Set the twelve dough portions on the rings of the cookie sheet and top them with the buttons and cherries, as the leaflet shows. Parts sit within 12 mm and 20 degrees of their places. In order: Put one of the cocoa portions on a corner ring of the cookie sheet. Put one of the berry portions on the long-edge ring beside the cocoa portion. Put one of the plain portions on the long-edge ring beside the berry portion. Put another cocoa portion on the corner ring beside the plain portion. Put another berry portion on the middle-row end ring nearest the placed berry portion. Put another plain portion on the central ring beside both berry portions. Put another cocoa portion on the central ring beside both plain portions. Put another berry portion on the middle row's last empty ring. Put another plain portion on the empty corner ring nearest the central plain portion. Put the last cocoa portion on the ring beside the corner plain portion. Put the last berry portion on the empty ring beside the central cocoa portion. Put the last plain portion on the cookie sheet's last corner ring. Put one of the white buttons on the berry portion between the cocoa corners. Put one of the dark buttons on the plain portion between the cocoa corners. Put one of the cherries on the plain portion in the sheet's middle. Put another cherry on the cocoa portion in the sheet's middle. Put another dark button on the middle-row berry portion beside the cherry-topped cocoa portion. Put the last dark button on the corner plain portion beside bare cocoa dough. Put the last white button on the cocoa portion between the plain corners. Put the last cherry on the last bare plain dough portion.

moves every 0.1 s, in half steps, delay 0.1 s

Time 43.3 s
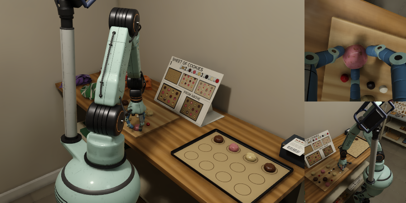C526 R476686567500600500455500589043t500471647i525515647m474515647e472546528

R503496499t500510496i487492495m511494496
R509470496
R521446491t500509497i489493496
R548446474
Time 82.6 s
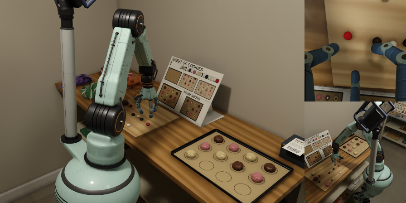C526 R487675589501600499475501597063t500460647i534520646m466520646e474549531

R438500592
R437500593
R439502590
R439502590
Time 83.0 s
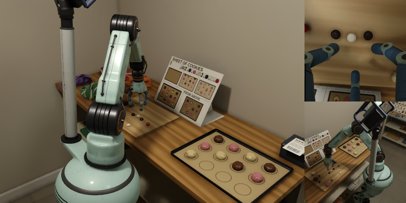C526 R473675609500600499475501597063t500460647i534520646m466520646e468557543

R438500592
R438502592
R439506590
R443508587
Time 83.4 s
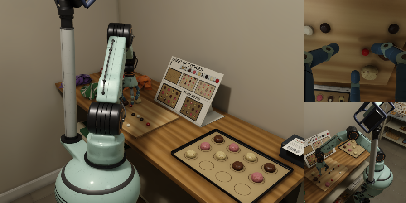C526 R458676631500600499475501597063t500460647i534520646m466520646e461568555

R452514572
R464520553
R482516529
hold
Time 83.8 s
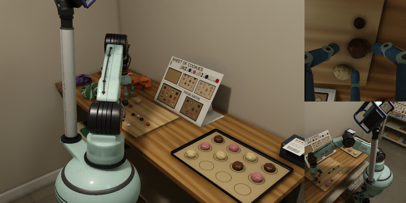C526 R452679641500600499475501597063t500460647i534520646m466520646e457580563

hold
hold
R500520500t500505500i496497500m504498500
R501538498
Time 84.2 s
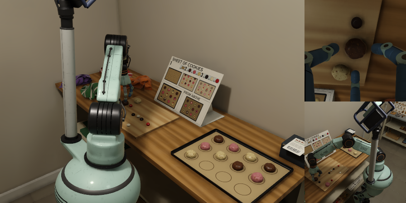C526 R452680641500600500475500597062t500461647i534520646m466520646e457580563

R501538498t500505500m504498500
R500526500t500505500i496498500m504497500
R500512500t500505500i496498500m504497500
Rt500506500i496498500
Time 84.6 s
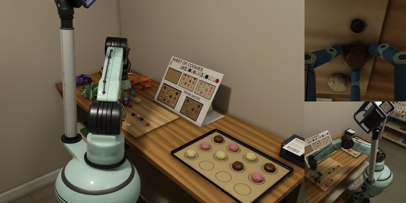C526 R452686641500600500475500597050t500468647i529517646m471517646e457583564

R500500500t500506500i496498500m504498500
Rt500505500i496498500m504498500
Rt500506500i496498500m504498500
Rt500500499i501500500m504498500
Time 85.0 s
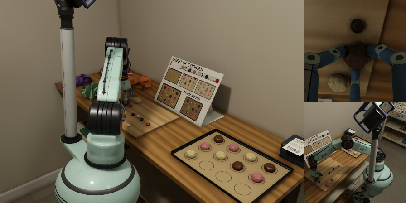C526 R452686641500600500475500597042t500472647i526515647m475514647e457583564

Rt500504499i496497499m503498499
Rt500507497i492495497m507495497
R501496498i491495497m507496497
R505470491
R513444480
R533444452
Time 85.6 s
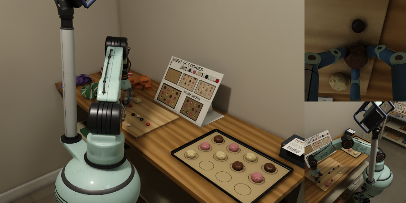C526 R452682639500600500475500597039t500474646i525515646m476514646e458578561

R552462426i492495497m507496497
R562480411
R563494409t500507498i491494497m508495497
R563498409t500508497i490494496m509495496
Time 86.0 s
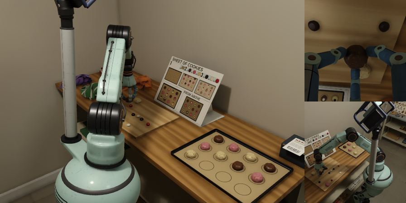C526 R464675623500600501475499597038t500474646i525514646m476514646e465563549

R562498411
R564500408i490494496m510495496
R564500408
R564500408
